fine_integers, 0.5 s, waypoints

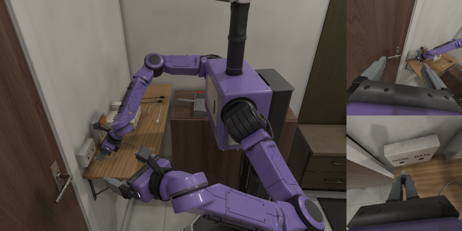R 627 3 83, 59 -9 -81, -15 -99 0, 14. L 432 420 391, 70 -66 -28, -68 -74 4, 94. Base. Camera 324 887 839, -3 -84 -54, -100 6 -4
62709,316,8269,29348,-2151,9646,1375,43164,42013,39118,20579,-7674,15201,9400,0,0,0

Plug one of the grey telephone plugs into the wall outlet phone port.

64312,14,8151,29349,-2139,9651,33,43145,42022,39123,20576,-7676,15204,9400,13,0,-1
